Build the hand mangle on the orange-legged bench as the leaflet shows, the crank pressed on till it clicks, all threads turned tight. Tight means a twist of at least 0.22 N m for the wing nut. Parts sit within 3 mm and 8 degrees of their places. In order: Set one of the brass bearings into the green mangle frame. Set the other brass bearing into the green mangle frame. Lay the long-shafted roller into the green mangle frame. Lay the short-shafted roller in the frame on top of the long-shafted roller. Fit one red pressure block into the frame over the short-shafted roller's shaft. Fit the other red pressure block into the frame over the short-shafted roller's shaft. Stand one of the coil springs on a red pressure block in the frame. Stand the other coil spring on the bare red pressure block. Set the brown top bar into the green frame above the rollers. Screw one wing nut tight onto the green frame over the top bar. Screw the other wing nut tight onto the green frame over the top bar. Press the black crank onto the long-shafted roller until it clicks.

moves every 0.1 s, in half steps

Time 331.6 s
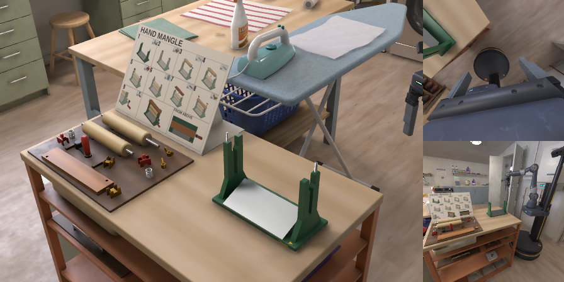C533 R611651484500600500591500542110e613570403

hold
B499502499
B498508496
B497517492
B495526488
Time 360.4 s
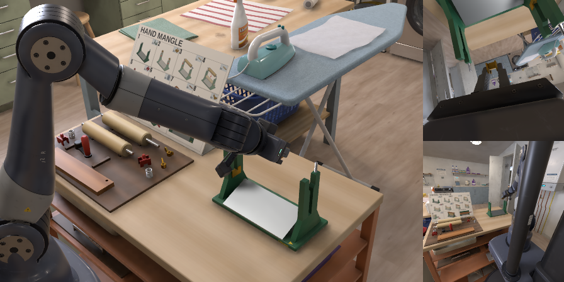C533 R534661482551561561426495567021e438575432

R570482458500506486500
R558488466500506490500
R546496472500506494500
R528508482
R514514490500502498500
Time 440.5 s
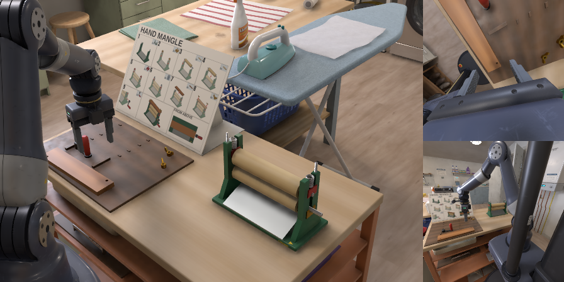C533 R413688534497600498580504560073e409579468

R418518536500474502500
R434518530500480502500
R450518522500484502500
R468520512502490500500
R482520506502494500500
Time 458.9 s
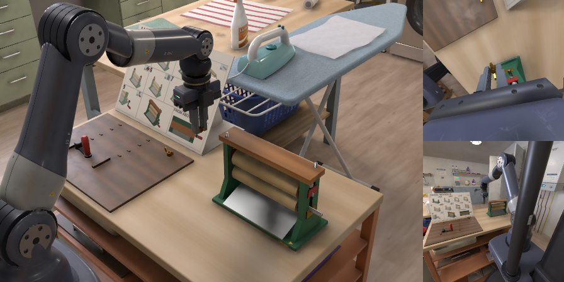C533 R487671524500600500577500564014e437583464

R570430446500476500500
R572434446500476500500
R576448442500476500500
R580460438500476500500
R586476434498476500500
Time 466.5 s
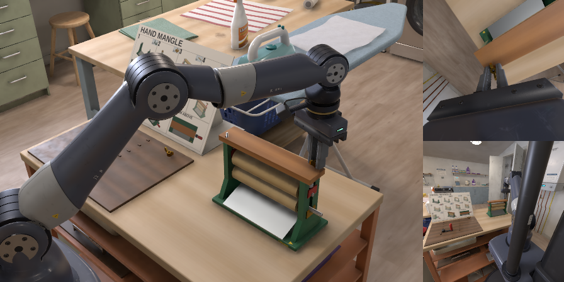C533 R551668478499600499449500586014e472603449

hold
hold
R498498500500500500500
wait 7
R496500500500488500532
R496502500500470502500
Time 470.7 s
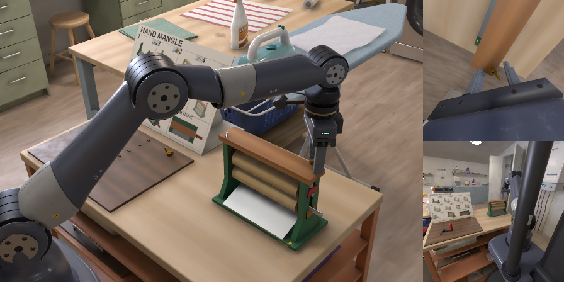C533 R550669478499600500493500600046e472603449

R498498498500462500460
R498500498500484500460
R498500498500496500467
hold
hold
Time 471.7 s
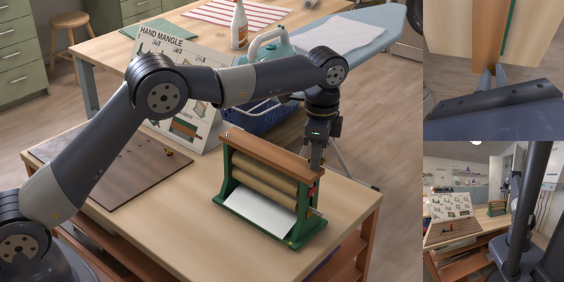C533 R550669478499600500542501591013e472603449

R498498500498606500500
R498498500498606500500
R498498498498606500500
R498498498498606500500
R498498498498606500500
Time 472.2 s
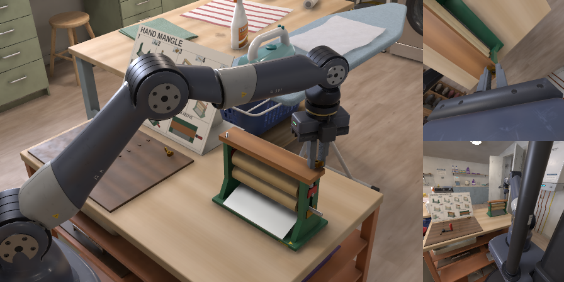C533 R551669479499600500599501515013e472603449

R496498498498608500500
R496498498498606500500
R496498498498608500500
R496498498498606500500
R496498498498604500500
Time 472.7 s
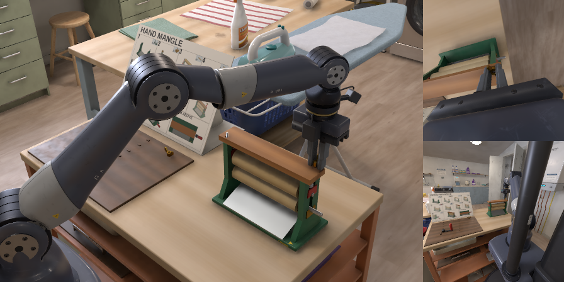C533 R551669478499600500567500425013e472603449

R494498498498606500500
R494498498498608500500
R494498500498606500500
R494498500498606500500
R494498500500606500500
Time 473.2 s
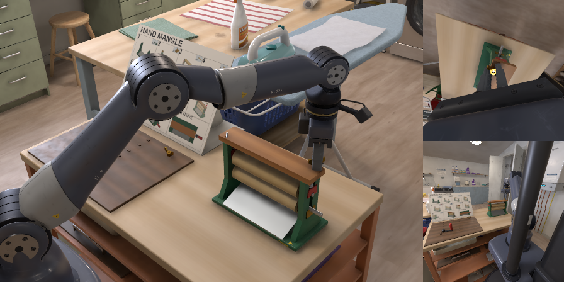C533 R551669478499600500473499404013e472603449

R494498500500606500500
R494498500498606500500
R494498502498606500500
R494498502498606500500
R496498502498606500500
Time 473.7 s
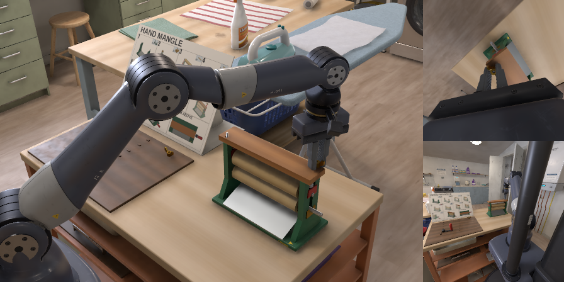C533 R551669478499600500405499470013e472603449

R496498502498608500500
R496498502498608500500
R496498502500606498500
R496498502500606498500
R496498502498606500500
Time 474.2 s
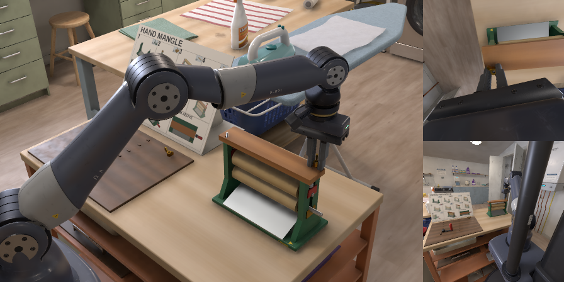C533 R550669478499600500423499564013e472603449

R498498502498600500500
R498498502500560500500
R498498502500522498500
hold
hold
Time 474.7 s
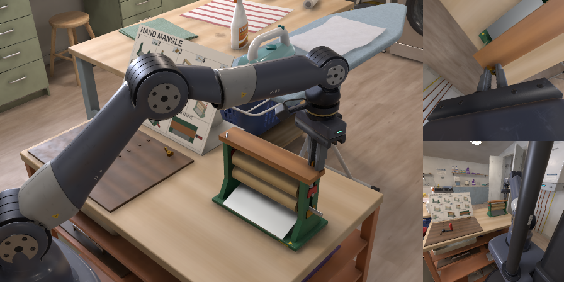C533 R550669478499600499452500588013e472603449

R498498502500464500533
R498498502502428500500
R498498502502404500500
R498496498502394500500
R498496498502388500500
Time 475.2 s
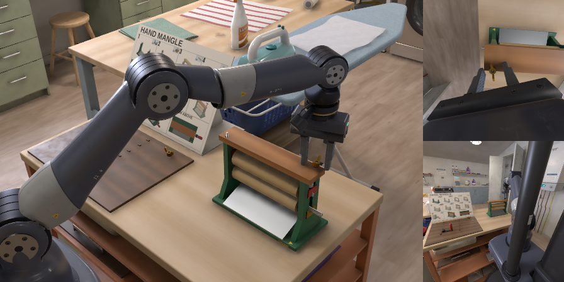C533 R550669479499600500405499531045e472603449

R498498498502388502500
R498498498500390502500
R498498498500388500500
R498498498502390500500
R498498498502388502500
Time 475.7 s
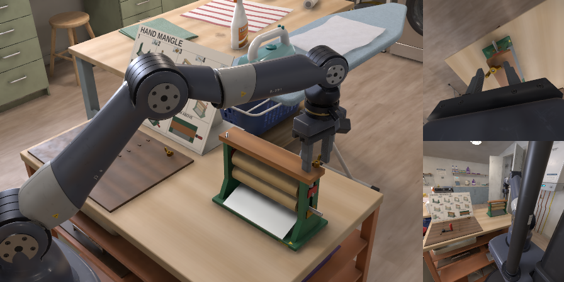C533 R550669478499600499425499434046e472603449

R498498498502390502500
R498498500502390500500
R498498500502388500500
R498498498500388500500
R498498498500390502500
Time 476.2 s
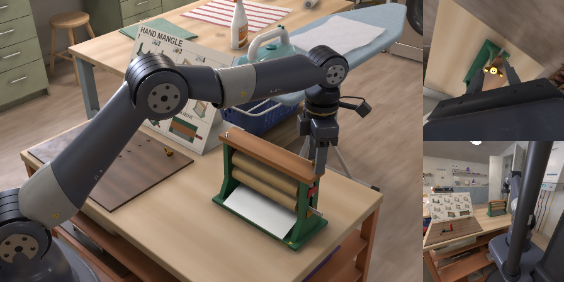C533 R550669478499600499519499402046e472603449

R498498498502388502500
R498498500502388500500
R498498498502390500500
R498496500500388500500
R498498498500388500500
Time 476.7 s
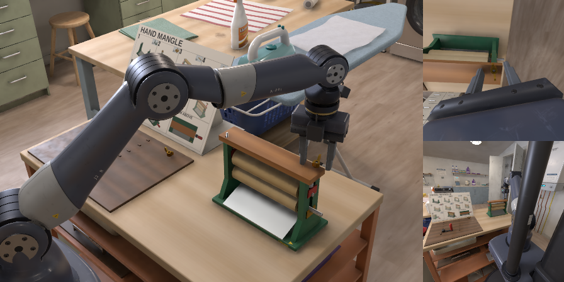C533 R550669479499600499595501468046e472603449

R498498498502390502500
R498498498502388502500
R500498498502388500500
R498498500502388500500
R498498498500390500500
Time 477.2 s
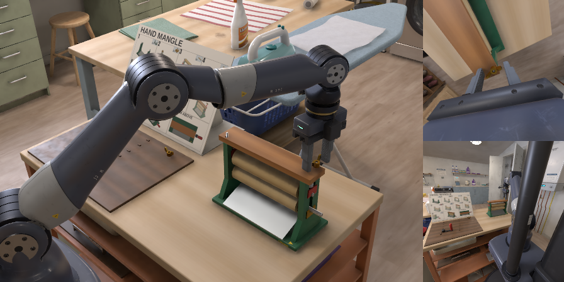C533 R550669478499600499576501565046e472603449

R498498500500390500500
R498496500502390500500
R498496498502392502500
R498498498502410500500
R498500498500430500460
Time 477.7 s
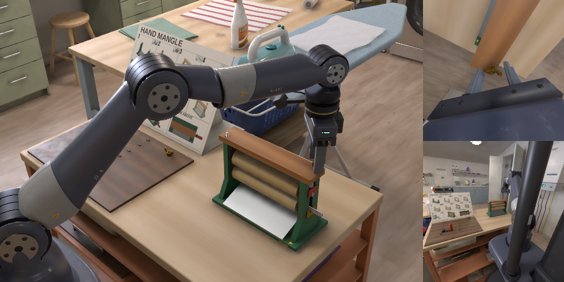C533 R550669478499600500493500600046e472603449

R498498498500460500460
R498498500500484500460
hold
R498498500
hold
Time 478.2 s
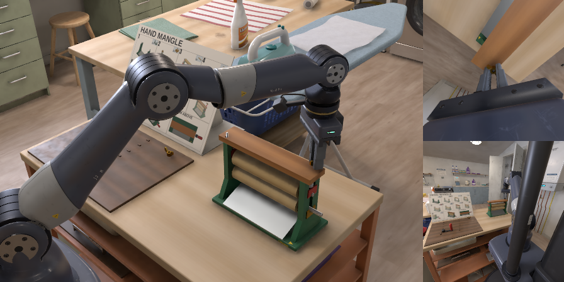C533 R550669478499600499480501598014e472603449

hold
R498498500500544500500
R498498500500588498500
R498498500500606498500
R498498500498606498500
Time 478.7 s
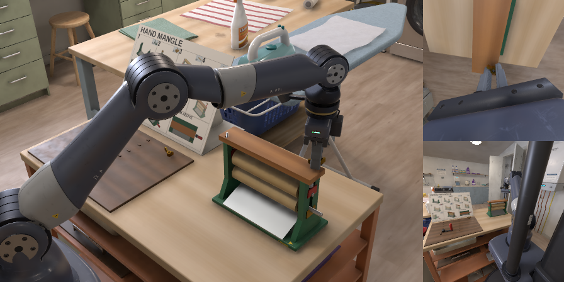C533 R550669478499600500540501591013e472603449

R498498500498606498500
R498498500498606498500
R498498500498606500500
R498498500500606500500
R498498498498606498500
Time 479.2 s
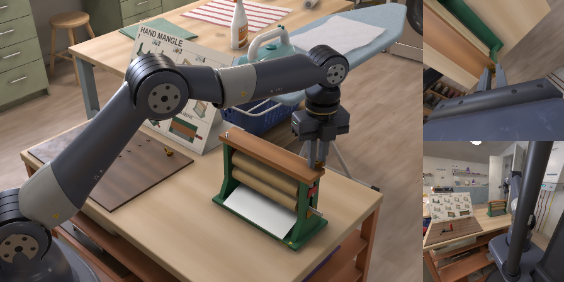C533 R551669478499600500599501516013e472603449

R496498498498608498500
R496498498498608498500
R496498498500606500500
R496498498500606500500
R496498498498606500500
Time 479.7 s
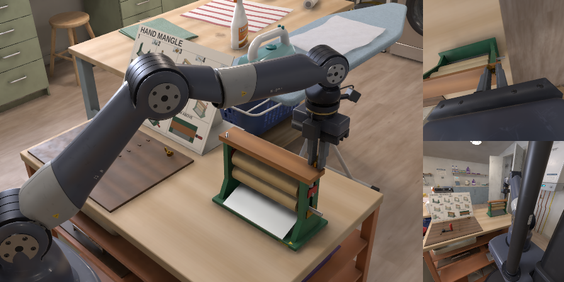C533 R551669478499600499567500426013e472603449

R496498500498606500500
R496498500498606500500
R494498500498606498500
R494498500498606498500
R494498500500606500500
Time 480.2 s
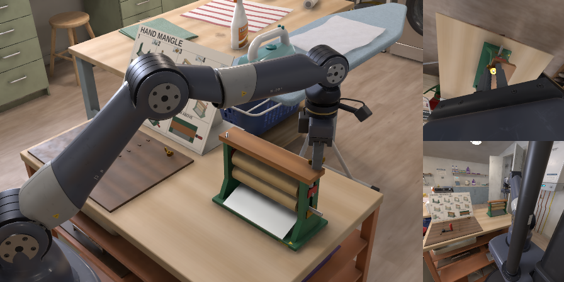C533 R551669478499600499474499403013e472603449

R494498500500608500500
R494498500500606500500
R496498500498606500500
R496498500498608500500
R496498502498606498500
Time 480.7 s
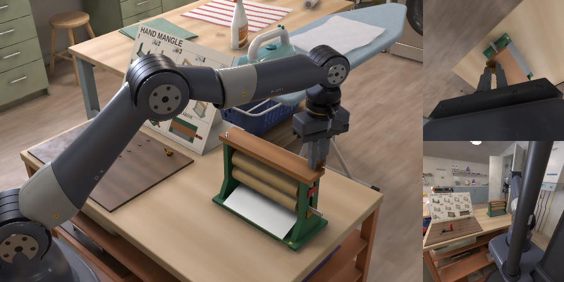C533 R551669478499600499405498470013e472603449

R496498502498606498500
R496498502500606498500
R496498502500606498500
R496498502500606500500
R496498502500608500500
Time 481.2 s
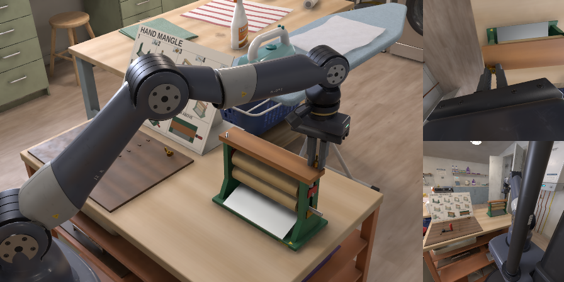C533 R550669478499600499423499564013e472603449

R496498502500598498500
R498498502500562498500
R498498500500522500500
hold
hold
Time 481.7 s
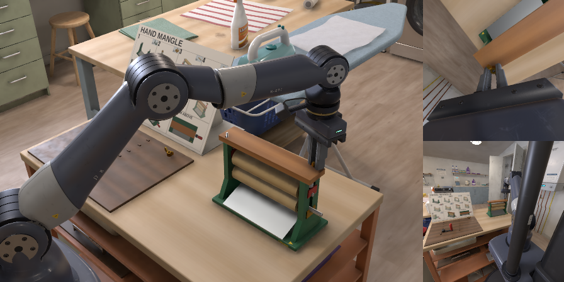C533 R550669478499600500452500588013e472603449

R498498502500464500533
R498498502500426500500
R498498500500404500500
R498498496502394502500
R498498498502390502500
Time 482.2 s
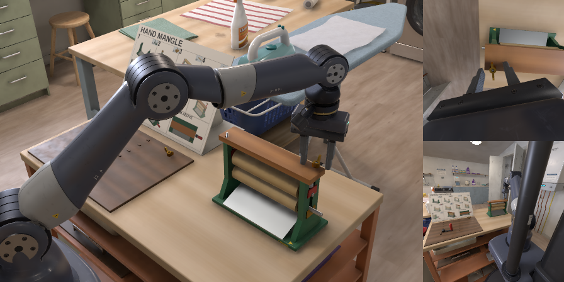C533 R550669478499600499405499530046e472603449

R498498498502390500500
R496498498502388500500
R498498498502388500500
R498498500500390500500
R498498500500390500500
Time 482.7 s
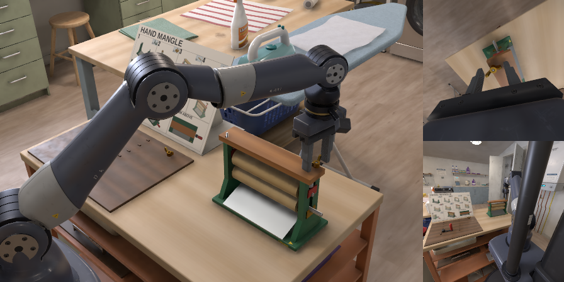C533 R550669479499600499425499433046e472603449

R498498498502388502500
R498498498502388502500
R498498498502390500500
R498498500500390500500
R498498498500388500500
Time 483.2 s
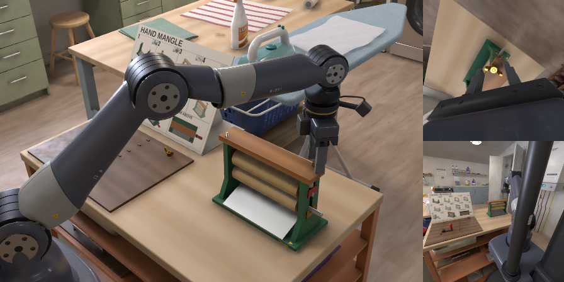C533 R550669479499600499520500402046e472603449

R498500498502390500500
R498498498502390502500
R498498500500390502500
R498498500500388500500
R498498498502390500500
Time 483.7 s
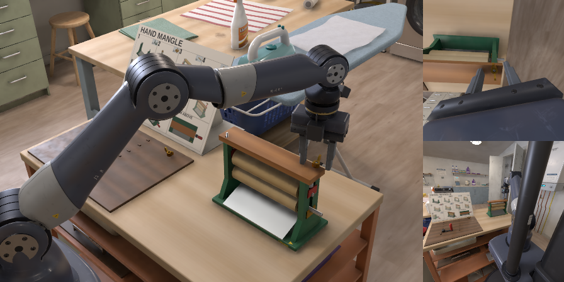C533 R550669479499600499594501467046e472603449

R498498498502388500500
R498500498502388500500
R498498498502388500500
R498498498500388500500
R498498500500388500500
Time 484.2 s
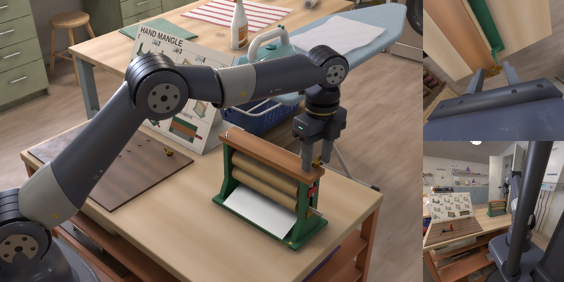C533 R550669478499600499576501565046e472603449

R498498500502388500500
R498498498502390502500
R498498498500394500500
R498498500500408500500
R498498498502430500460
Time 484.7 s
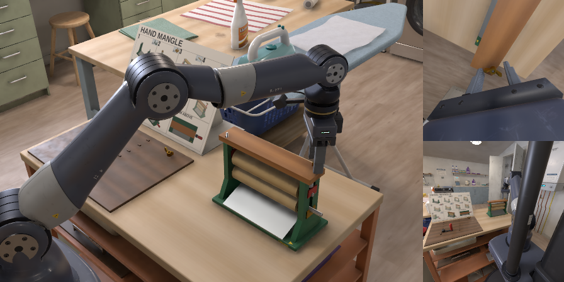C533 R550669479499600499492501600046e472603450

R500498498502460500460
R498498498500484500460
R498498500500498500467
R498498500500500500500
hold
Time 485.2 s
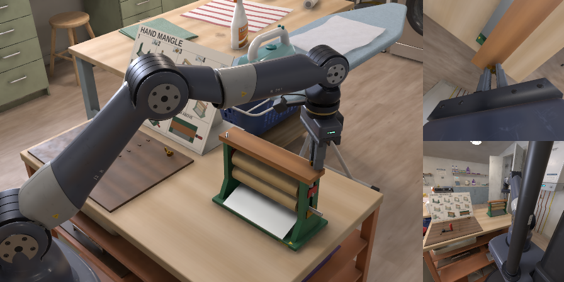C533 R550669478499600499480500598014e472603449

hold
R498498500500546500500
R498498500500590498500
R498498500498604498500
R498498500498604500500
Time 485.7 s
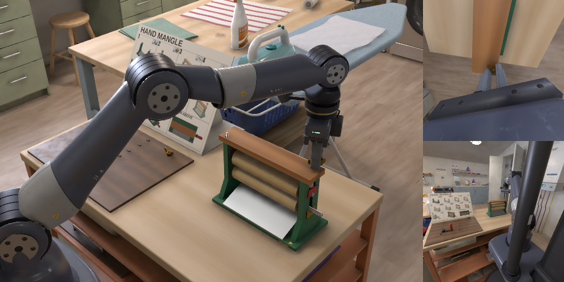C533 R550669478499600500541501591013e472603449

R498498500498608500500
R498498500498606500500
R498498500498606500500
R498498498498606498500
R496498498496608500500
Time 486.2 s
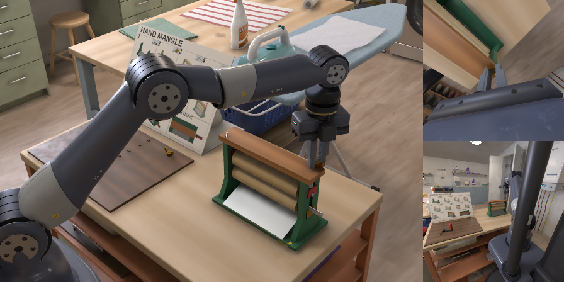C533 R551669478499600500599501516013e472603449

R496498498498606500500
R496498498498606500500
R496498498498606500500
R496498498498608500500
R496498498498608500500
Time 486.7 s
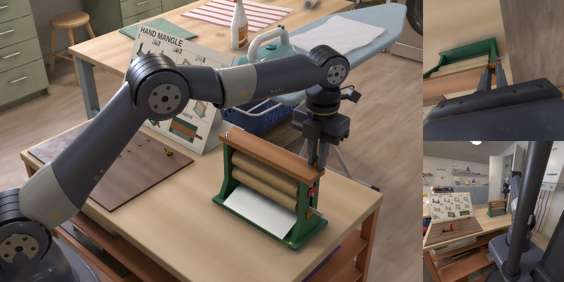C533 R551669478499600500566501425013e472603449

R496498500498606500500
R494498500498606500500
R494498500498608500500
R494498500498608500500
R494498500498606500500
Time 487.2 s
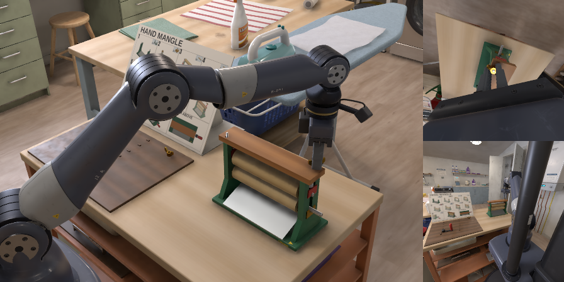C533 R551669478499600499473499404013e472603449

R494500500498606500500
R494500500498606500500
R494498500498606500500
R496498502498606500500
R496500502500606500500
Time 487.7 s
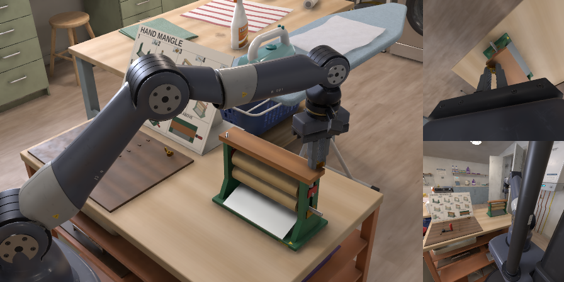C533 R551669478498600499405498470013e472603449

R496498502500606500500
R496498502498606498500
R496498502498608498500
R496498502500606500500
R496498502500606500500
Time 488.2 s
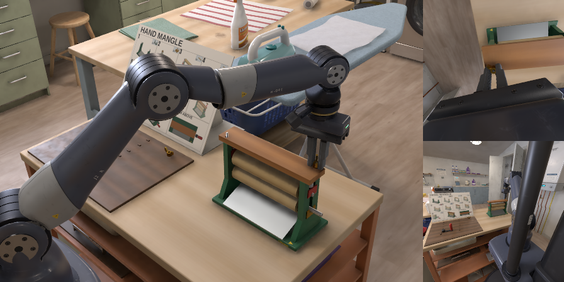C533 R550669478499600500423499564013e472603449

R496498502498600500500
R498498502498562500500
R498498502500522500500
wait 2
R498498500500500500500
hold
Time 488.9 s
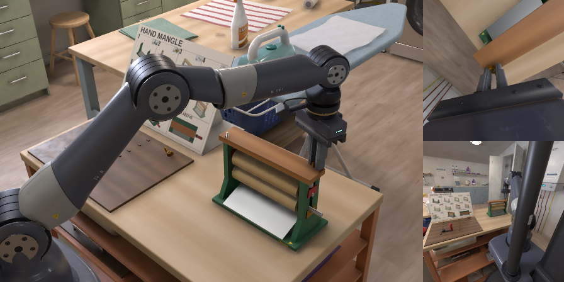C533 R550669478498600499452500588013e473603449

hold
hold
R498498500500500500500
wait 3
R498498500500494500533
R498498500502466500500
R498498500502434500500
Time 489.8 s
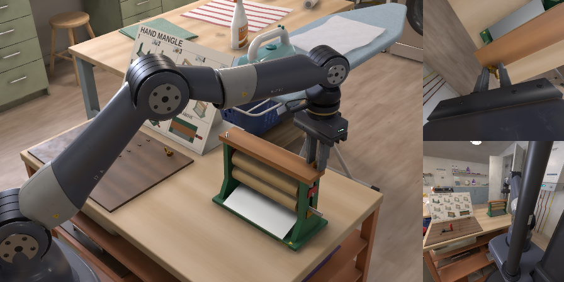C533 R550669478498600500438499578027e472603449

R498500498502414500500
R498500500502404500500
R498498500502400500500
R498498498502398500500
R498498498502398500500
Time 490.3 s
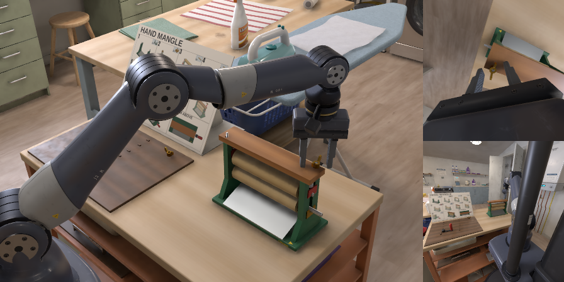C533 R550669478498600500400498499046e472603449

R498498498502398502500
R498498498502396502500
R498498498502398500500
R496498498502400500500
R496498500502398500500
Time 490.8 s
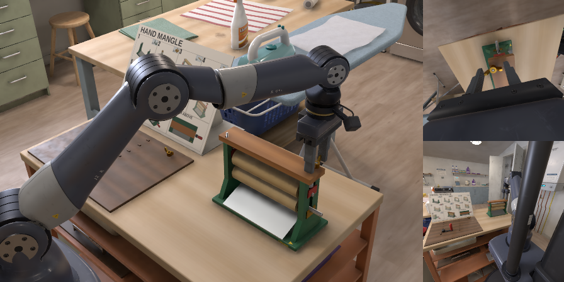C533 R550669478498600500443499418046e472603449

R498498500502398500500
R498498498500400500500
R498498498500418502500
R498498500500436502460
R500500498502464500460
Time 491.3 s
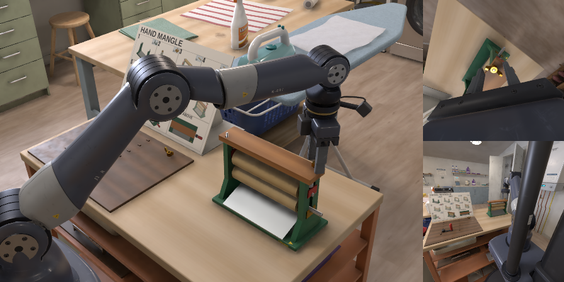C533 R550669479498600499515499401039e473604450

R498498498502486500460
R498498498500498500465
hold
hold
hold
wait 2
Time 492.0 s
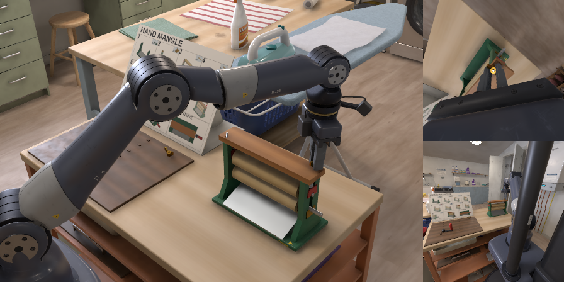C533 R550669478498600499518500402013e473604449

R498498500498546500500
R498498500498592498500
R498498500498610498500
R498498500498612498500
R496498500496610500500
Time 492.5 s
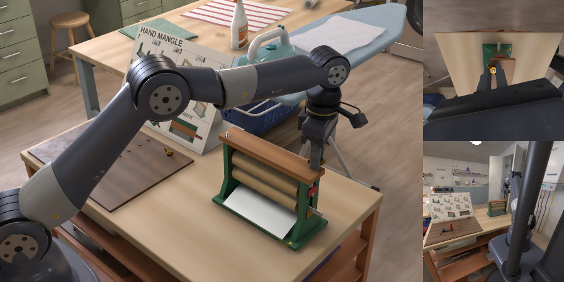C533 R550669478498600500445499416013e473603449

R496498500496606500500
R496498500498590500500
R496498498498568500500
R496498498498538500500
hold
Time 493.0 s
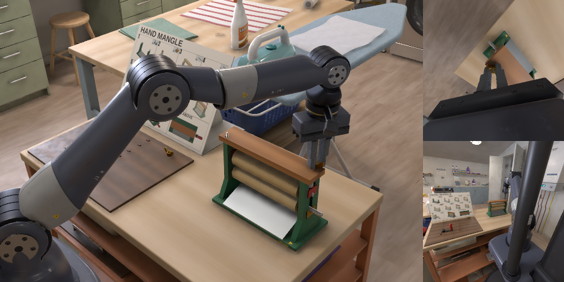C533 R551669478498600500404498471013e473603449

hold
R496498500498502500513
hold
hold
hold
hold
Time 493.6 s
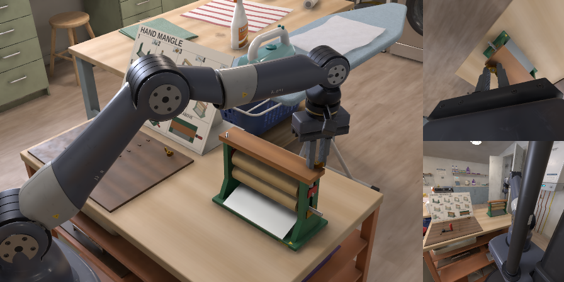C533 R550669479498600500404498472022e473603449

hold
hold
hold
R496478498
R494460502500498500500
R484460512500484500500
